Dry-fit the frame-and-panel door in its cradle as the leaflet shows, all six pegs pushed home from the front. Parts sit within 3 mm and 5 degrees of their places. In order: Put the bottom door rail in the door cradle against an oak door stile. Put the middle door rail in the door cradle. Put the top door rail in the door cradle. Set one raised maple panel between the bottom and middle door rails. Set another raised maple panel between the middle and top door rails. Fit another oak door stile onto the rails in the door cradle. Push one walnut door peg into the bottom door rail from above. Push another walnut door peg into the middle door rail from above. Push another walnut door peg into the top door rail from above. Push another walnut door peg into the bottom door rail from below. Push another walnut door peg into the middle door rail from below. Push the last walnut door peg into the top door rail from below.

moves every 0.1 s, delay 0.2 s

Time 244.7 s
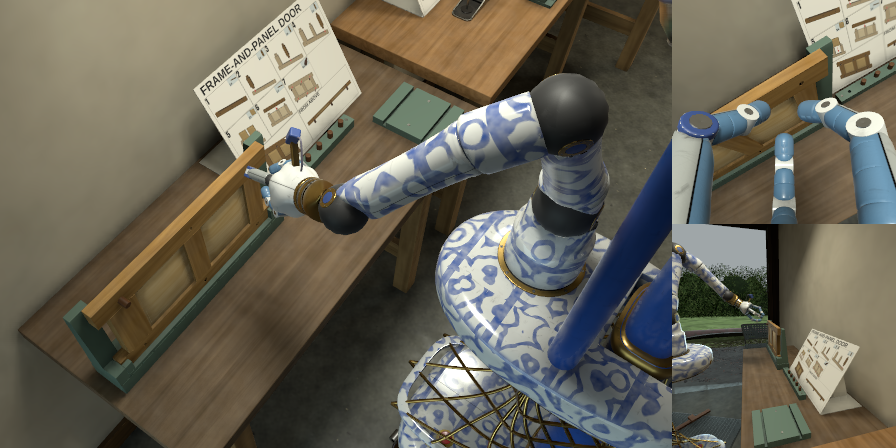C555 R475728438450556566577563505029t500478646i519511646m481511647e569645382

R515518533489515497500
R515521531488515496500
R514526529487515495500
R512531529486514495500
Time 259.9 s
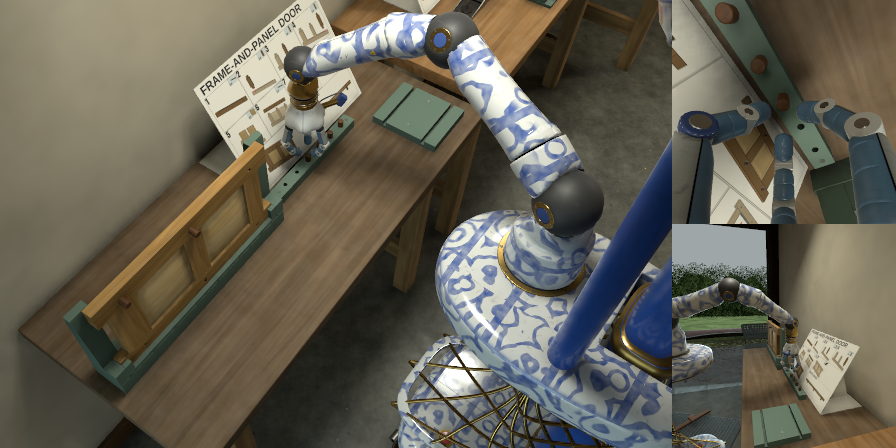C555 R487791509501600500493500400027t500478646i518510646m481511646e552690473

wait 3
R501500497
R501500498
R501500498
hold
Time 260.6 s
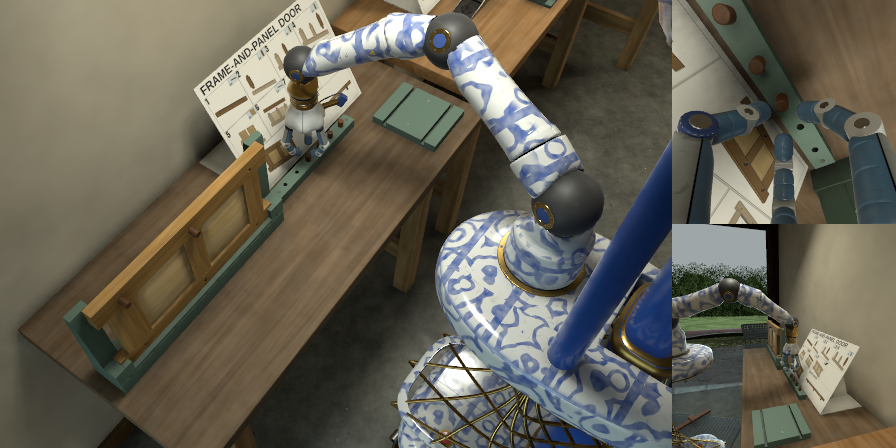C555 R487791509501600500493500400027t500478646i518510646m481511646e552690473

hold
R501508498500500501500
R501516499t500502500i498499500m502499500
R501519499500500501500t500504500i496498500m504498500
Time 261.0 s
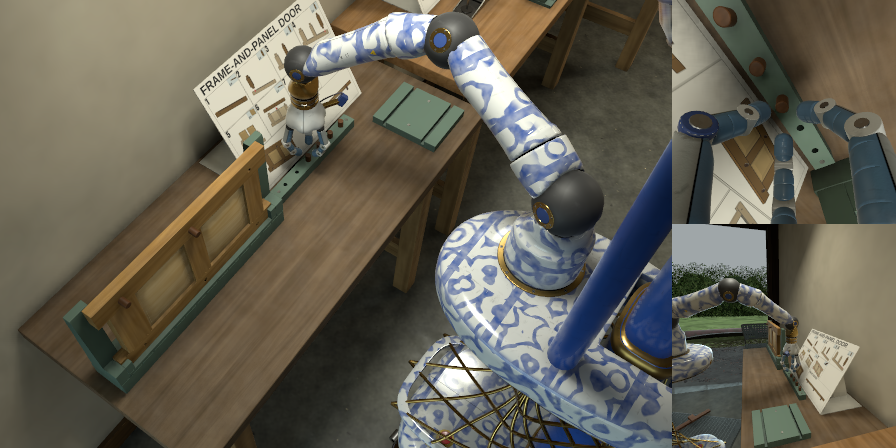C555 R487792509500600500493500400027t500478646i518510646m481511646e552690473

R500516497m504498500
R501510497500500500500t500504500i496498500m504498500
Rt500504500i496498500m504498500
Rt500504500i496497500m504498500
